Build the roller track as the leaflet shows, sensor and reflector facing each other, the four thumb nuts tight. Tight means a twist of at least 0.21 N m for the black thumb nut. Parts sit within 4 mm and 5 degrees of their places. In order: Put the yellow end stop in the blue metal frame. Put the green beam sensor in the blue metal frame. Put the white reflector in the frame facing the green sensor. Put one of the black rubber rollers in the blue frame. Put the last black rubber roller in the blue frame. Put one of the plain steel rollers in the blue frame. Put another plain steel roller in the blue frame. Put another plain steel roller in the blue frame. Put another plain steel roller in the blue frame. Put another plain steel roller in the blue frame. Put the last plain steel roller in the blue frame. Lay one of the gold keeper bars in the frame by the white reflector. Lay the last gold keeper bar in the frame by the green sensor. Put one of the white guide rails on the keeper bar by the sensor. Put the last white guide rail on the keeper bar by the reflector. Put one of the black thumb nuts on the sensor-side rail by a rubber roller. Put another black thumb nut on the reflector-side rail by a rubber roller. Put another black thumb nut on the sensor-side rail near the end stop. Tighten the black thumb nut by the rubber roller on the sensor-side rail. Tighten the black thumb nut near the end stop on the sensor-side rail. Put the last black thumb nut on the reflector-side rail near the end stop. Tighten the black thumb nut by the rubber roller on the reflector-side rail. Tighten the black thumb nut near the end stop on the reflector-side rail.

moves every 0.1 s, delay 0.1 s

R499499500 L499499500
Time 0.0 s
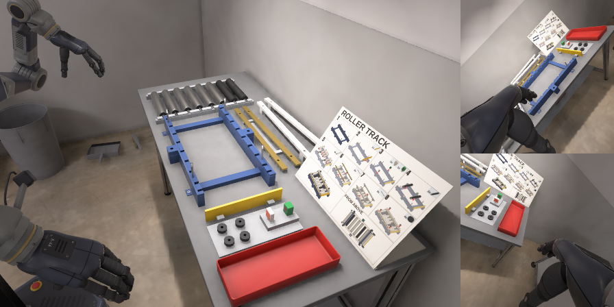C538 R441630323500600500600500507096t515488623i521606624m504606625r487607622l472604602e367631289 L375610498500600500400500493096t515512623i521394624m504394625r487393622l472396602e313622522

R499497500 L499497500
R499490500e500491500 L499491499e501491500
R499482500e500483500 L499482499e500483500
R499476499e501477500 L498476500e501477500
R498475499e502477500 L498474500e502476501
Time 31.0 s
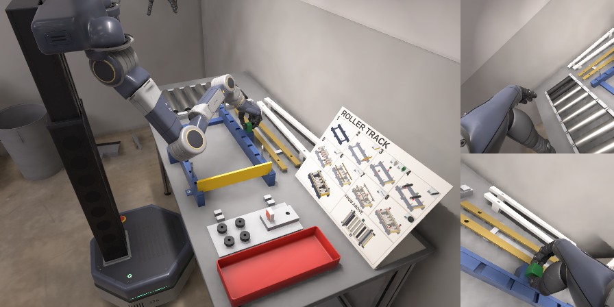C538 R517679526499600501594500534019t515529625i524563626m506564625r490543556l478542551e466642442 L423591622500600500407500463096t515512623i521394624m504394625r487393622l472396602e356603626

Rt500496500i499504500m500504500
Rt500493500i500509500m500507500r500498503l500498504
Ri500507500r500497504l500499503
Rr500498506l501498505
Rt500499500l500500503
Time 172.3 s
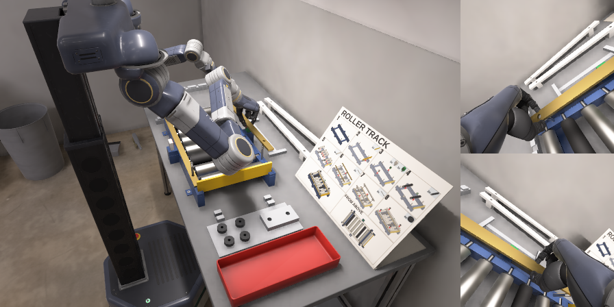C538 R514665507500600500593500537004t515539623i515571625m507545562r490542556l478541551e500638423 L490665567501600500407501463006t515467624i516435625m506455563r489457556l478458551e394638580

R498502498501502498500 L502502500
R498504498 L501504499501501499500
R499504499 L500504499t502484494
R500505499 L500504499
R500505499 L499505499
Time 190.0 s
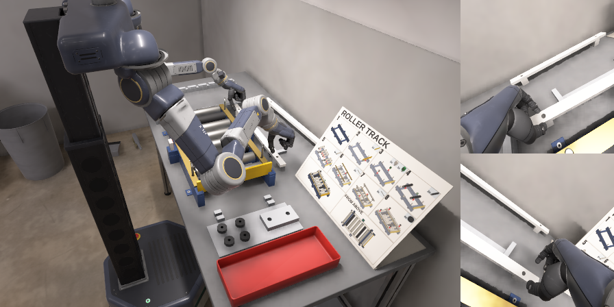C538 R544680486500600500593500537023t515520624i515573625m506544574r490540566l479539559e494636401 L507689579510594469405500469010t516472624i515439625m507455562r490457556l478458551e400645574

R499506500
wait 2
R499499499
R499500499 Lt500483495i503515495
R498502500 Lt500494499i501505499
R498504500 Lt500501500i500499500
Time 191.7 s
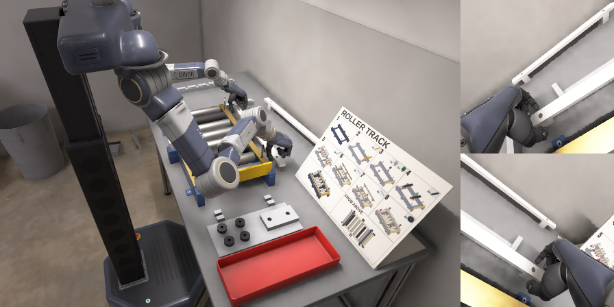C538 R543690486500600500593500536023t515520624i515573625m506544574r490540566l479539559e490640402 L507691578502600493406500465023t515480624i515427625m506457572r490459563l478460556e403646573

L499500498504500501500
R499500499 Lr500501501l500500502
Lr500501501
hold
Rt500505500i500496500 Lt500496500i500504500
R498500500501500498500t500506500i500495500 L500499500501499499500t500495500i500505500
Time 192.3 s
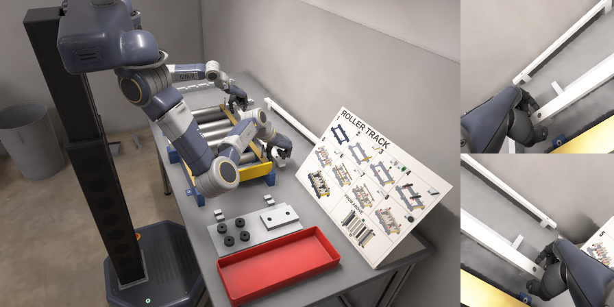C538 R543691486500600500593500536023t515520624i515573625m506544574r490540566l479539559e490640402 L507691578500600500407500464024t515480624i515427625m506456574r490460566l478460559e404646573

Ri500495500 L500500500502499498500t500495500i500505500
R498500500t500504500i500495500 L499500499t500496500i500505500
R499499500500501499500t500504500i500495500 Lt500496500i500505500
Rt500504500i500495500 Lt500496500i500506500
R499500500500500500500t500504500i500495500 Lt500496500i500506500
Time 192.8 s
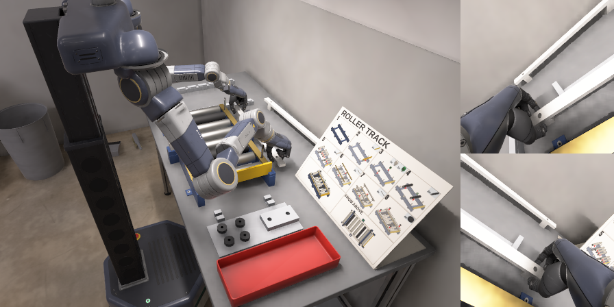C538 R543691487502600501593497536012t515527624i515566626m506544574r490540566l479539559e489641402 L507691578502600501407502463013t515474624i515434626m506456574r490460566l478460559e403647572

Rt500501500i500498500 Lt500500499i500502500
Rt501508498i501491497m500500499r500500499l500500499 Lt501492498i501509497m500500499r500500499
Rt502516495i503483494m500500497r500500497l500500497 Lt501484495i502516494m500500497r500500497l501500498
Rt502521493i503479492l501500497 Lt502478493i503520492
Rm500500497r500500497 Lt502478493m500500497r500500497l501499497
Rt502521493m500500497r500500497l501501498 Lm500500497r500500497
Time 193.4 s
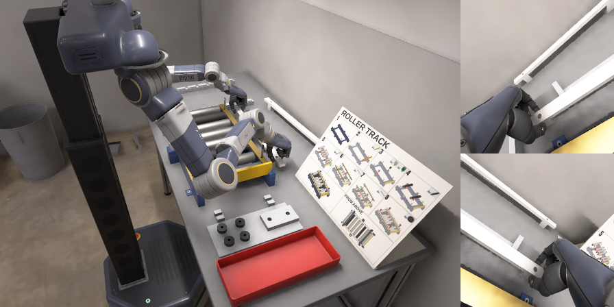C538 R543691487502600501593498536008t515530624i515563625m506544571r490540563l479539557e489641402 L507691578502600501407502463009t515471624i515438625m506456571r490460563l479460557e403647572

R499498499m500500497l501501498 L499497499m500500497r500500497l500500498
R499490499m500500497r500500497l500500498 L499490499m500500497r500500497l500500498
R499480499m500500497l500500498 L499480499
R498469499m500500497r500501497l500500498 L497469499m500500497r500499497l500499498e503491512
R495461497e512488496 L495461497e503489515
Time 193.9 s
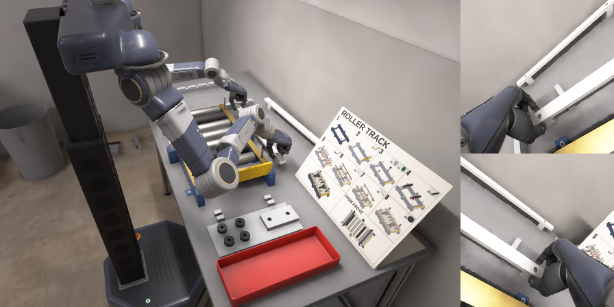C538 R543686486502600501593498536008t515530624i515563625m506544566r490540559l479540553e489640402 L507686578502600501407502463009t515471624i515438625m506456567r490460559l479460554e403646573

R490457495m500500497r500501498l500501498e511487494 L490457495m500500497l500499498e501490513
R486458492e508489493 L485458492m500500497r499499499l500499498e499491510
R481463489e503491492 L480463489e496493507
R478469487m500501499r499501499l500501499e500494491 L477469487e494496504
R479475488500499500500e498496491 L478475488m500499499r500498499e493498502
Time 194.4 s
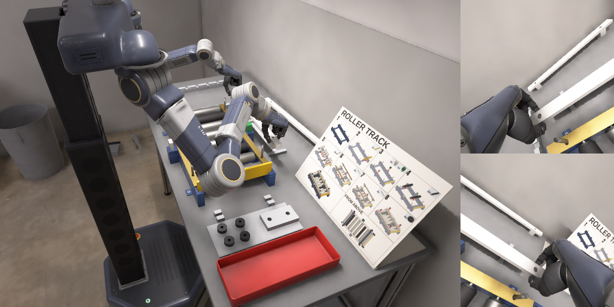C538 R536664482503600501593497536008t515530624i515563625m506544563r490541557l478541551e493635398 L500665574502600502407503463009t515471624i515438625m506456563r490458557l478458551e402642578

R481481489e498497493 L480481489e494498501
R484490491r500502499e496499494 L483489491e493500499
R487497493 L487497493e493502497
L493500496
L497500498
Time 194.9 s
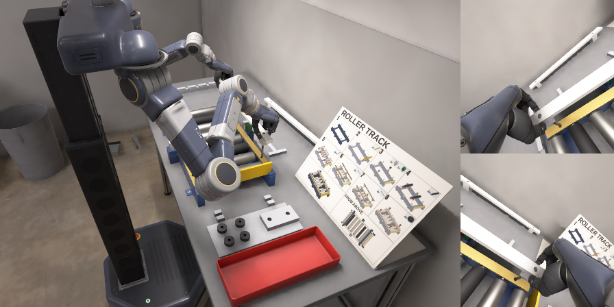C538 R528658478503600501593497537009t515530624i515563625m506545562r490543555l478542551e491634394 L491658569502600501407503463010t515471624i515438625m506455562r490457556l478458551e398642578

R499500499
hold
hold
R500501499499500501500 L500500499499500501500
R501502499499500502500 L501502499499500502500
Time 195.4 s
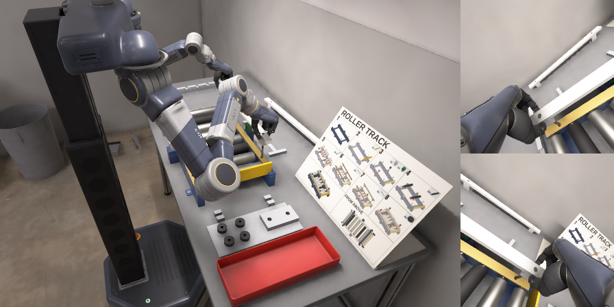C538 R527658477502600501593497537009t515530624i515563625m506545562r490543555l478542551e491634393 L491658569502600501407502463010t515471624i515438625m506455562r490457556l478458551e398642577

R501504500500500502500 L501504500
R500505500 L500505500
R499505499 L499505499
R498504499 L499504499
R499504499 L499504499
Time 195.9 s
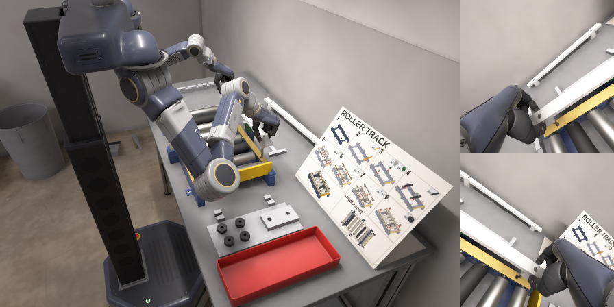C538 R528661477500600500593500537009t515530624i515563625m506545562r490543555l478542551e490635393 L492661569500600500407500463010t515471624i515438625m506455562r490457556l478458551e398643577

R499505500 L499505499
R499505500 L499505500
R499505500 L499504500
R499505500 L499504499
R499505499 L499505499
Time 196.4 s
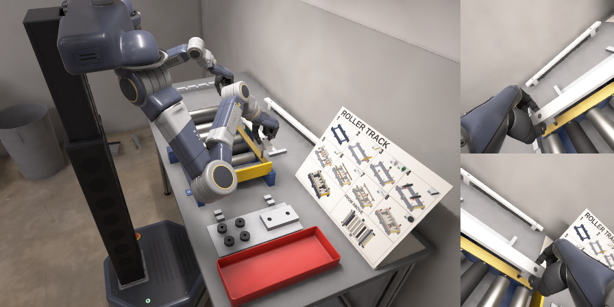C538 R528664477500600500593500537009t515530624i515563625m506545562r490543555l478542551e489636393 L492664569500600500407500463010t515471624i515438625m506455562r490457556l478458551e397644575

R499504499 L499505499
R499504499 L499504499
R499505500 L499504500
R499505500 L499505500
R499505500 L499505500
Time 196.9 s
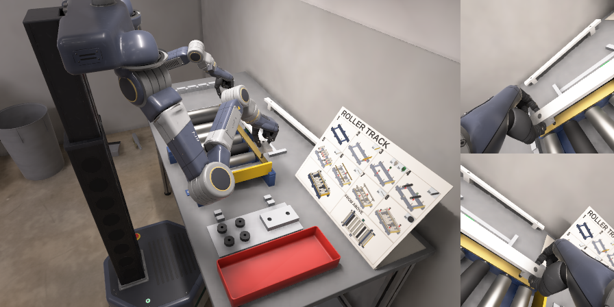C538 R528667477500600500593500537009t515530624i515563625m506545562r490543555l478542551e487637393 L492667569500600500407500463010t515471624i515438625m506455562r490457556l478458551e396645574

R499505499 L499504499
R499504499 L499504499
R499504499 L499505499
R499505500 L499505500
R499505500 L499504500
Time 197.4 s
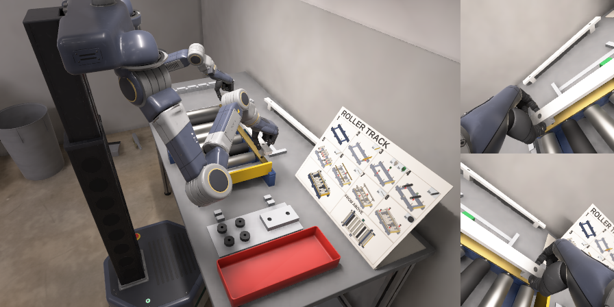C538 R528670477500600500593500537009t515530624i515563625m506545562r490543555l478542551e485638393 L492670569500600500407500463010t515471624i515438625m506455562r490457556l478458551e394646572

R499505500 L499504499
R499505499e500499499 L499505499
R499505499 L499505499
R499504500 L499504499
R499504500 L499504500e499499501
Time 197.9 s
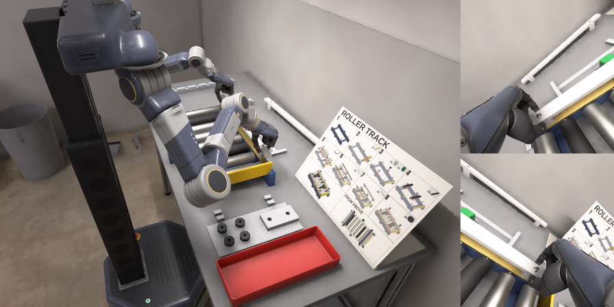C538 R528673477500600500593500537009t515530624i515563625m506545562r490543555l478542551e484639392 L492673568500600500407500463010t515471624i515438625m506455562r490457556l478458551e393647571

R499504500 L499504500e499499501
Le500499500
R499501499 L499501499
hold
hold
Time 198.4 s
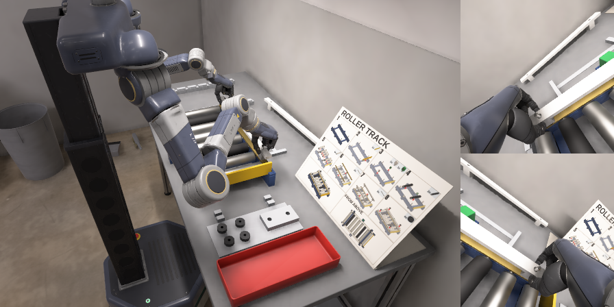C538 R528674477500600501593500537009t515530624i515563625m506545562r490543555l478542551e483639392 L492674569500600500407500463010t515471624i515438625m506455562r490457556l478458551e393646570

R499500499t502516495i503485495 Lt501483495i502515495
R499499499t501506499i501495499 L499498500t501494499i501505499
Rt500499500i500501500 Lt500501500i500499500
Rt500498500i500502500 L499498499t500502500i500498500
Rt500497500i500503500 Lt500503500i500497500
Rt500496500i500503500 Lt500504500i500496500
Rt500494500i500505500m500499505r500498504l500498504 Lt500505500i500494500m500501505r500502504l501502503
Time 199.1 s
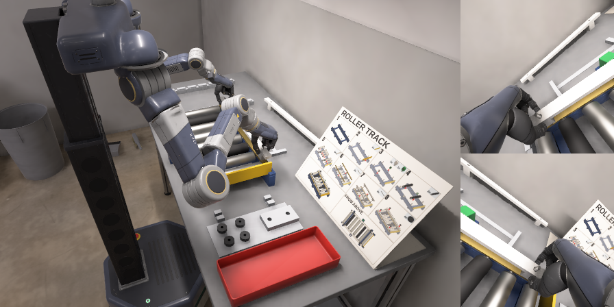C538 R528674477500600500593500537014t515527624i515567625m506545562r490543555l478542551e484639392 L492674568500600500407500463015t515474624i515435625m506455562r490457556l478458551e393646571

Rm500498507l500499503 Lt500503500i500495500m500501506r500501503l500501503
Rm500499508r500498507l501498505 Lm500500506r500502506l500502505
R499495500t500498500i499503500m500500506r500500504l501499503 L499496500t500502500i500497500m500500506r500501504l500501503
R500482500m500500504r500500502 L499485500m500501505r500500504
R505472502i500501500r500500502l500500502 L504475502m500500502r500500502l501500502
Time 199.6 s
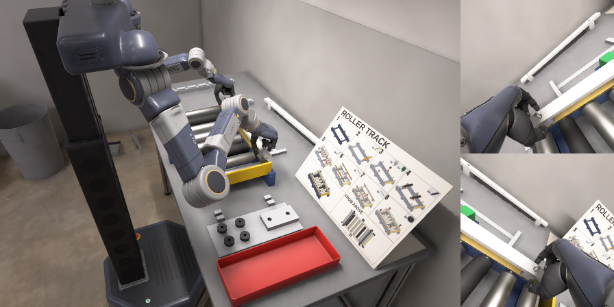C538 R528673477500600501593500537022t515521624i515573625m506543572r490541562l479539556e485638392 L492672569500600500407500463022t515479624i515428625m506456571r490459562l478460556e394646572

R519471509m500500502e529486512 L516473508500499500500m500500502r500500502
R533477516500499500500r500500502l500500502e535482518 L529477514r500500502l500500502
R542487522500498500500r500500502e533483522 L538486518500499500500r500500502l500500502
R546496524500498500500l501500501e528484524 L542494521500498500500m500500501r500501501
R546499523r500499501l501500501e526484525 L542498521r500501501
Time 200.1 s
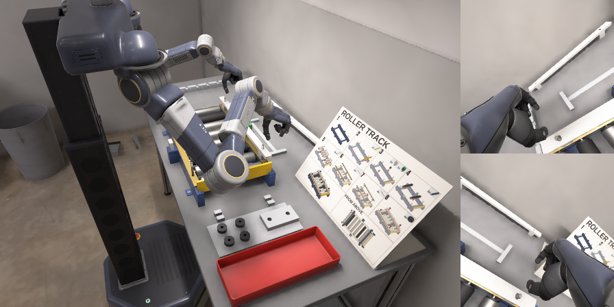C538 R541662484500600500593500538022t515521624i515573625m506543574r490541565l478539558e498632400 L503662574500600500408500462023t515480624i515427625m506456574r490459565l478460559e407640581

R546499522500499499500e524484526 L541500521500498499500
R546500522500498499500e521484528 L541503521
R546501522e519483530 L541505522500498499500
R547504522501498499500e517484533 L541509522
R546509522e514486536 L540513521501498499500
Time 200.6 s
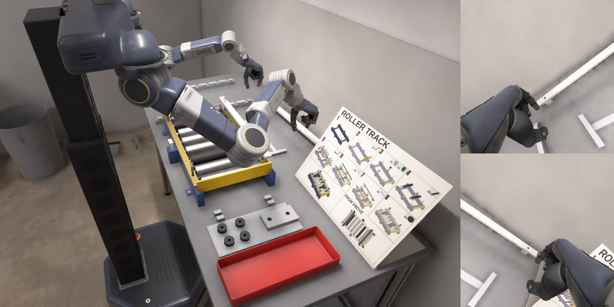C538 R566662497499600499591501541022t515521624i515573625m506543574r490540566l479539559e510622415 L526663586499600499409499459023t515480624i515427625m506456574r490460566l478460559e426630586

R543517520500499499500 L537518520
R536524516500499499500 L531522517
R526530511 L522527513500499499500
R517533506 L514529509
R508533501 L506528505
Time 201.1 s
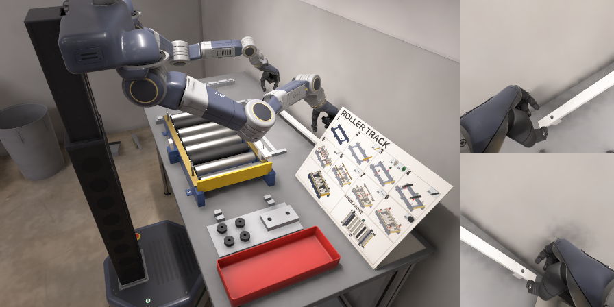C538 R587672509498600500590502543022t515521624i515573625m506543574r490540566l479539559e515617435 L545673596499600499410499457023t515480624i515427625m506456574r490460566l478460559e443625582

R502527498 L500523502
R499515497 L498513501
hold
hold
hold
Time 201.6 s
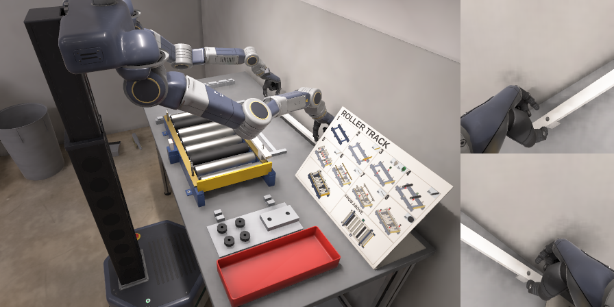C538 R590683510499600500590501543022t515521624i515573625m506543574r490540566l479539559e513620441 L547683598500600499410500457023t515480624i515427625m506456574r490460566l478460559e445626579

hold
R499506500500499499500 L498506500501500500500
R498513500 L498512500502500500500e502500498
R498515500 L498514499
R499513499501500499500 L499513499
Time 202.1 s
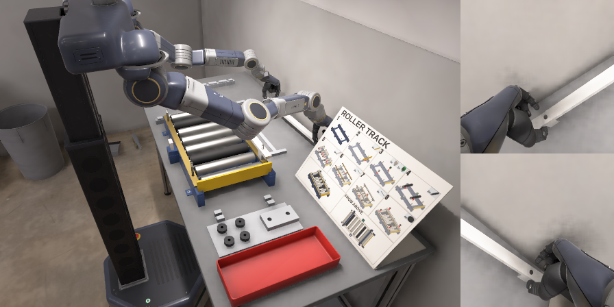C538 R589687510500600500590500544022t515521624i515573625m506543574r490540566l479539559e512621441 L547686598500600501410500457023t515480624i515427625m506456574r490460566l478460559e445627578

R498511499 L499512499
R498509499 L498508499
L498504499
hold
hold
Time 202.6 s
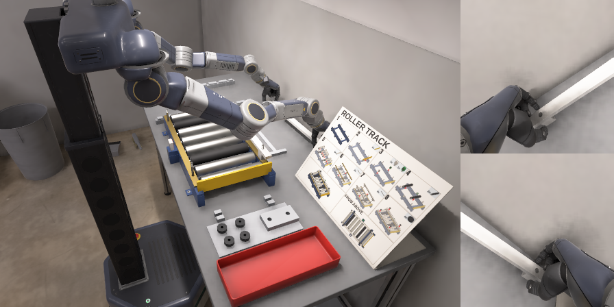C538 R590691510501600501590499544022t515521624i515573625m506543574r490540566l479539559e511622444 L547691598500600501410500457023t515480624i515427625m506456574r490460566l478460559e445628577

R498499498
hold
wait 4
R498498499
hold
hold
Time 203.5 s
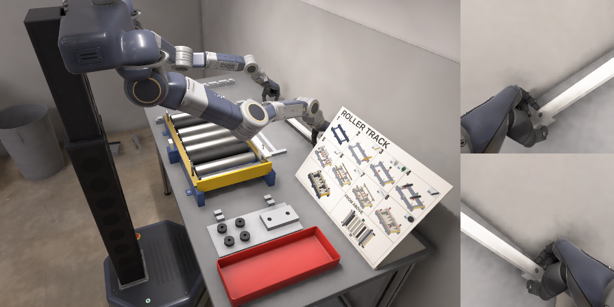C538 R589691510501600501590499544022t515521624i515573625m506543574r490540566l479539559e511623443 L547691598500600501410500457023t515480624i515427625m506456574r490460566l478460559e445628577

hold
R498500499t501505500i500495500 Lt501495500i500505500
hold
Rt500505500i500495500 Lt500496500i500505500
R499499499t500504500i500495500 L498500498t500496500i500505500
Rt500504500i500495500 Li500505500
Rt500504500i500495500 L499499499t500496500i500505500
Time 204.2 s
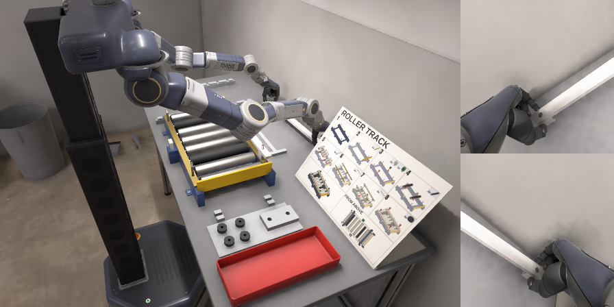C538 R589692510501600501590499544013t515527624i515567626m506543574r490540566l479539559e511623443 L547691598500600501410500457015t515474624i515433626m507456574r490460566l478460559e445628577

Rt500504500i500494500 Lt500496500i500506500
Rt500504499i500495499 Lt499500500i500502500
Rt501512496i502487495m500500497r500501498l500500498 Lt500492498i501509497m500500499r500500499l501500499
Rt502520493i504480492r500500497 Lt501484495i502516494m500500497r500500497l500500497
Rt502521493m500500497r500500497l501500497 Lt502478493i503520492l501500497
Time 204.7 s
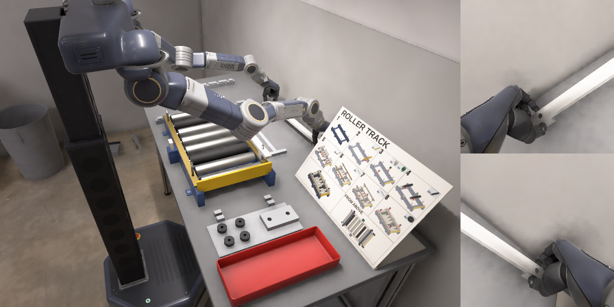C538 R589692510501600501590499544009t515529624i515563625m506543573r490540565l479539558e511623443 L547691598500600501410500457010t515472624i515438625m507456574r490460566l479460559e445628577

Rt502522493i503480493m500500497r500500497 Lm500500497r500500497
R498497499m500500497r500500497l501500498 L499497499t502478493i504520493m500500497r500500497l501499498
R498488499m500500497r500500497l500500498 L499488499m500500497r500500497l500500498
R498478499m500500497r500500497l500500498e506492493 L499478499m500500497r500500497l500500498
R498468500 L498468499i502521492m500500497r500500497l500500498
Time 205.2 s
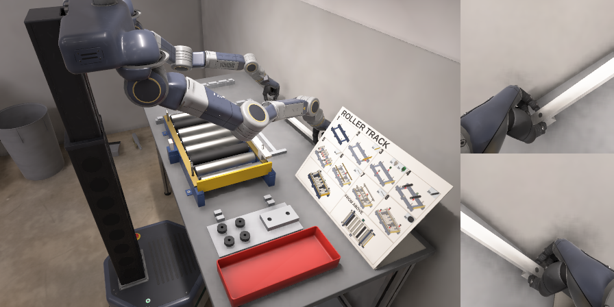C538 R590689510501600500590499544008t516530624i516563625m507543568r490540560l479539555e511622442 L547688598500600501410500457009t516470624i517437626m507456569r490460561l479460555e445628577

R498463499m500500497r500501497l500501498 L498463498
R498463499 L499463499m500500497r500499498l500499498
R498469499 L499469499e504486508
R499481499m500501498r499501499l500501499 L499481499
Lm500499498r499499499l500499499
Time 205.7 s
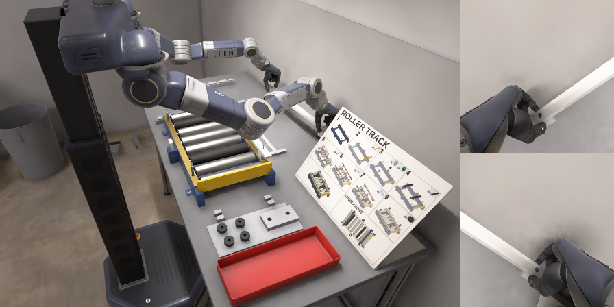C538 R589671510501600501590499544008t516530624i516563625m507544564r490541557l479541552e515617436 L547671598500600501410501457009t515471624i515438625m507456564r490459558l479459552e444623582

L499498500
Rm500501499r500502499l500501499
R499498499 L499499499r500499499
hold
hold
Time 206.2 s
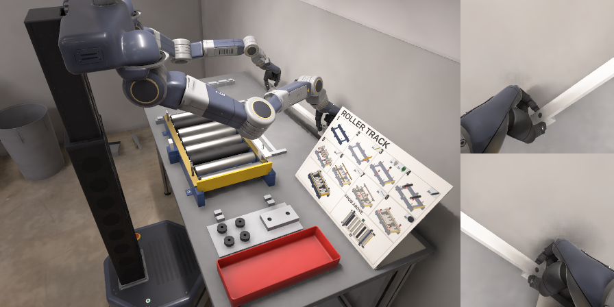C538 R589671510501600501590499544009t516530624i516563625m507545562r490543556l478542551e515617436 L547671598500600501410500457009t515471624i515438625m507455563r490458556l478458551e444622583

L499500499
hold
hold
hold
B497502500
B489506500
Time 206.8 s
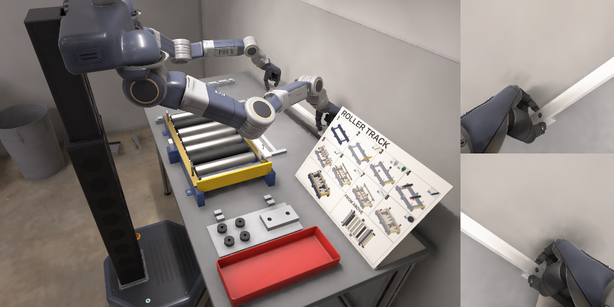C538 R589671510501600501590499544009t516530624i516563625m507545562r490543556l478542551e514617436 L547671598500600501410500457009t515471624i515438625m507455563r490458556l478458551e443623583

B478512500
B468519499
B459524499
B451528499
B447530500
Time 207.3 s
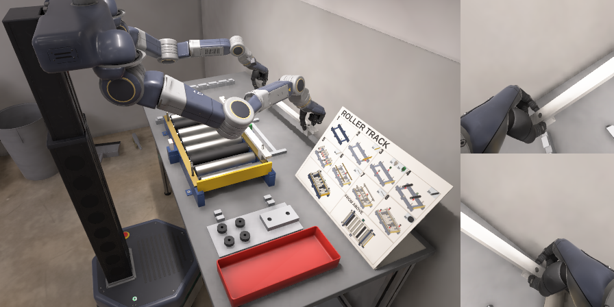C538 R571671512501600501590499543009t516530624i516563625m507545562r490543556l478542551e500617438 L529671600500600501410500457009t515471624i515438625m507455563r490458556l478458551e428623585

L499499499 B446531499
B447531499
B451529499
B457525499
B466520500
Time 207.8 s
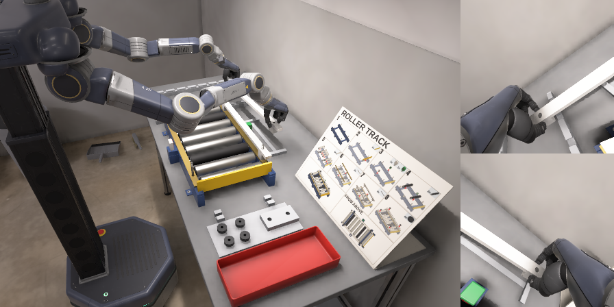C538 R536671516501600500590499543009t516530624i516563625m507545562r490543556l478542551e462617444 L494671605500600501410501457009t515471624i515438625m507455563r490458556l478458551e392623590

B476514500
B487507500
hold
hold
hold
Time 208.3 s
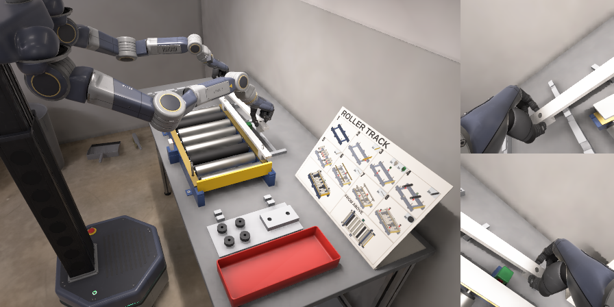C538 R529671517501600501590499543009t516530624i516563625m507545562r490543556l478542551e454616445 L487671606500600501410500457009t515471624i515438625m507455563r490458556l478458551e384622591

hold
hold
hold
hold
hold
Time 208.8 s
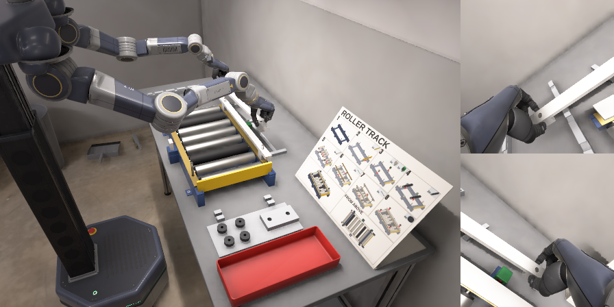C538 R529671517501600501590499543009t516530624i516563625m507545562r490543556l478542551e454617444 L486671606500600501410500457009t515471624i515438625m507455563r490458556l478458551e384623591

hold
hold
R495489496 L495489496
R491480492 L491480492
R481478482 L483477483
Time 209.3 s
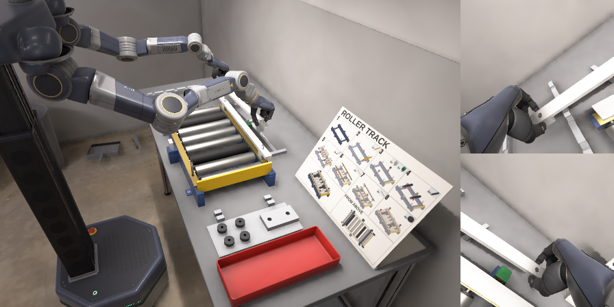C538 R528667516501600501590499543009t516530624i516563625m507545562r490543556l478542551e454616441 L485667604500600501410501457009t515470624i515438625m507455563r490458556l478458551e382622592

R472481472500501500500 L475480474500501500500
R465486465e489511457 L469486466e480510505
R462492462500501501500e485513457 L465492463500501501500
R461495462500501501500e480515460 L464495463500501501500
R461496462e477515463 L464496464
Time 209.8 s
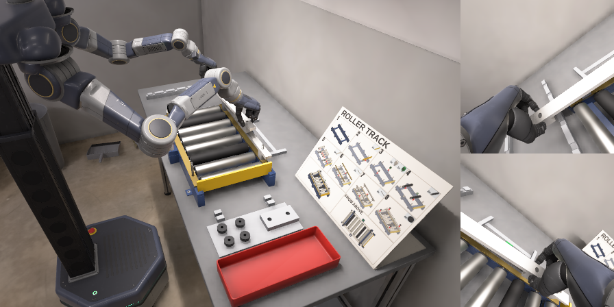C538 R510660498502600501591498541009t516530624i516563625m507545562r490543556l478542551e447623418 L470660587501600502409501458009t515470624i515438625m507455563r490458556l478458551e371629594

R461496462499501501500e474514464 L464496464499502501500
R461496462e472514467 L464496463
R461496462500501501500t503520493e469513468 L464496463500501501500
R461496462e465512470 L464496463500501501500
R461496462499501501500e463510472 L465495463
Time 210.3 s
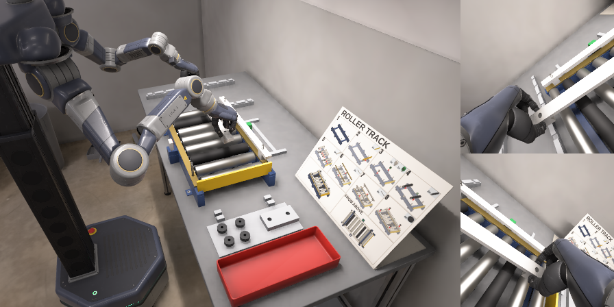C538 R490658477502600501592498540009t516530624i516563625m507545562r490543556l478542551e430631399 L451658567500600501408501460009t515470624i515438625m507455563r490458556l478458551e362636591

R461496463499501501500e460509474 L465496464500501501500
R463497465e459507477 L466497466500502501500
R466497467500501501500e459505480 L469497468
R470498471 L473497472
R474499476 L477499476
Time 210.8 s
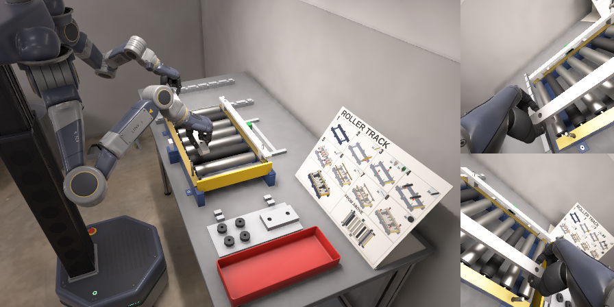C538 R473656460502600501593498538009t516530624i516563625m507545562r490543556l478542551e412635388 L436656551500600501407501462009t515470624i515438625m507455563r490458556l478458551e359640587

R481504482 L482504482500501500500
R487508488 L488508488
R492506495 L493506494
hold
R499499500
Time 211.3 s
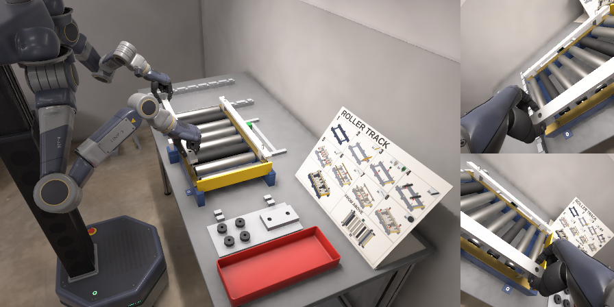C538 R466658453501600501593498538009t516530624i516563625m507545562r490543556l478542551e396637384 L429658543500600501407501463009t515470624i515437625m507455563r490458556l478458551e357644584

hold
hold
R500501501500501501500 L501500501499500501500
R501503502499501502500 L502501502
R500504502 L502503502500501501500
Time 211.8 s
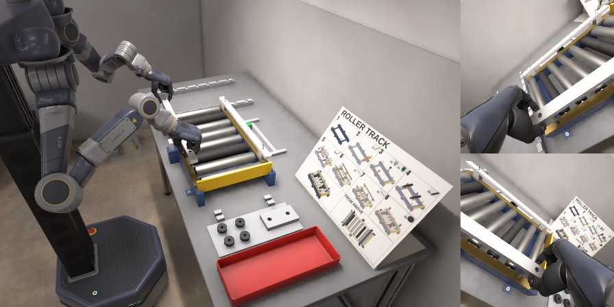C538 R466659453500600501593500537009t516530624i516563625m507545562r490543556l478542551e397637384 L430659544499600500407500463009t515470624i515437625m507455563r490458556l478458551e357644584

R499504501 L500505501t504479493r500499499
R499505500 L499505500
R499505500 L499504500
R499504500 L499504500
R499504500 L499505500
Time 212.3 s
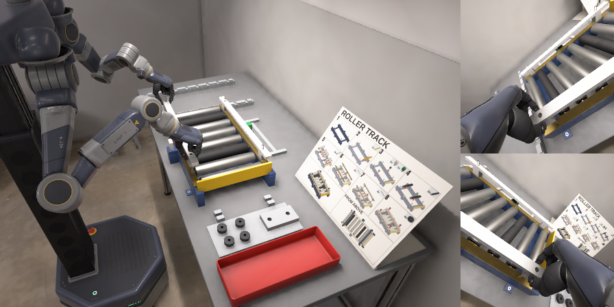C538 R467662453499600500593501537009t516530624i516563625m507545562r490543556l478542551e397637385 L430661544498600501407499464009t516471624i515438625m507455563r490457556l478458551e356644584

R499505500 L499505500
R498505500 L499505500
R498505500 L499505500
R499504500 L499505500
R499505500 L499505500
